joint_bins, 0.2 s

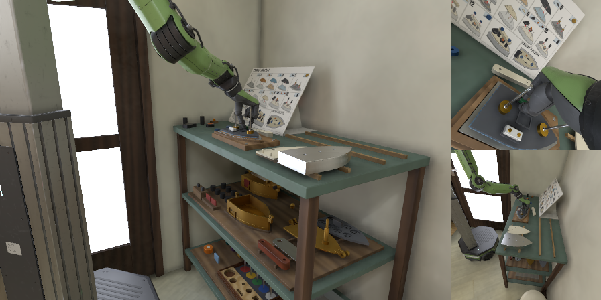R joints -5 32 82 -52 54, 433 -460 854, 1 -5 -100, 71 -70 4, 2, tips 15 35 125, 16 59 126, 6 45 64, -10 42 57. Torso joints 873. Base. Camera -637 -701 1050, 92 28 -26, 29 -96 -1

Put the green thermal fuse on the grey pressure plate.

128 128 128 128 128 16 128 128 128 128 129 128 128 128 130 128 128 129 128 128 128 128
